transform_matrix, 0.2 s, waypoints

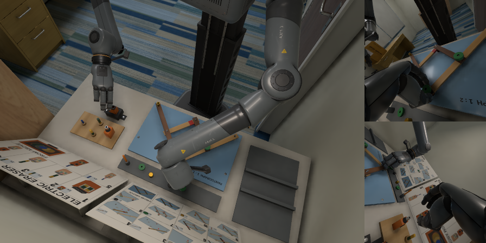R 533 -118 990, 46 11 -88, 58 72 39, 30, tips 17 23 123, 26 70 124, 6 70 124, -13 40 67. L 525 193 878, -1 0 -100, 68 73 0, 25, tips 16 -27 123, 25 -68 125, 6 -68 124, -13 -41 66. Base. Camera 754 354 1696, -40 -25 -88, -57 82 3
right matrix: -0.672 0.578 0.463 0.533 0.690 0.716 0.108 -0.118 -0.269 0.392 -0.880 0.990; gripper: 0.030; thumb: 0.017 0.023 0.123; index: 0.026 0.070 0.124; middle: 0.006 0.070 0.124; ring: -0.013 0.040 0.067
left matrix: -0.734 0.679 -0.006 0.525 0.679 0.734 0.000 0.193 0.004 -0.004 -1.000 0.878; gripper: 0.025; thumb: 0.016 -0.027 0.123; index: 0.025 -0.068 0.125; middle: 0.006 -0.068 0.124; ring: -0.013 -0.041 0.066
base: 0.000 0.000 0.000

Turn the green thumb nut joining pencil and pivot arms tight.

right matrix: -0.672 0.578 0.464 0.533 0.690 0.716 0.107 -0.117 -0.270 0.392 -0.879 0.990; gripper: 0.031; middle: 0.006 0.071 0.124
left matrix: -0.774 0.633 -0.006 0.525 0.633 0.774 0.000 0.194 0.004 -0.004 -1.000 0.879; gripper: 0.030; thumb: 0.015 -0.024 0.123; index: 0.026 -0.071 0.125; middle: 0.006 -0.071 0.124; ring: -0.013 -0.041 0.067
